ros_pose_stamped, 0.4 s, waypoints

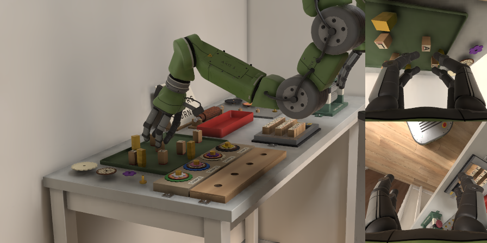R 341 -154 176, 0 0 -100, 34 94 0, 126, tips 18 -74 147, 18 74 147, -18 74 147, -18 -74 147. L 366 461 75, 28 29 -92, -73 69 0, 26, tips 18 22 147, 18 -21 147, -18 -21 147, -18 21 147. Base. Camera -1139 847 497, 93 -28 -24, -30 -95 -3
right_pose: {position: {x: 0.3406, y: -0.1536, z: 0.1763}, orientation: {x: 0.175, y: 0.985, z: -0.001, w: 0.001}}
right_gripper: {position: 0.1261}
right_thumb: {thumb_x: 0.0184, thumb_y: -0.0738, thumb_z: 0.1467}
right_index: {index_x: 0.0184, index_y: 0.0736, index_z: 0.1467}
right_middle: {middle_x: -0.0184, middle_y: 0.0736, middle_z: 0.1467}
right_ring: {ring_x: -0.0184, ring_y: -0.0736, ring_z: 0.1467}
left_pose: {position: {x: 0.3664, y: 0.4612, z: 0.0749}, orientation: {x: -0.387, y: 0.899, z: 0.082, w: 0.189}}
left_gripper: {position: 0.0264}
left_thumb: {thumb_x: 0.0182, thumb_y: 0.0215, thumb_z: 0.1470}
left_index: {index_x: 0.0184, index_y: -0.0209, index_z: 0.1469}
left_middle: {middle_x: -0.0184, middle_y: -0.0209, middle_z: 0.1465}
left_ring: {ring_x: -0.0184, ring_y: 0.0208, ring_z: 0.1465}
base: {forward: 0.0000, left: 0.0000, turn_left: 0.000}

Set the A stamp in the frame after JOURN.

right_pose: {position: {x: 0.3405, y: -0.1535, z: 0.1763}, orientation: {x: 0.175, y: 0.985, z: 0.000, w: 0.001}}
left_pose: {position: {x: 0.3683, y: 0.4624, z: 0.0562}, orientation: {x: -0.382, y: 0.901, z: 0.080, w: 0.189}}
left_gripper: {position: 0.0263}
left_thumb: {thumb_x: 0.0182, thumb_y: 0.0195, thumb_z: 0.1470}
left_index: {index_x: 0.0184, index_y: -0.0193, index_z: 0.1469}
left_middle: {middle_x: -0.0184, middle_y: -0.0194, middle_z: 0.1465}
left_ring: {ring_x: -0.0184, ring_y: 0.0193, ring_z: 0.1465}
base: {forward: -0.0001, left: -0.0001, turn_left: 0.000}
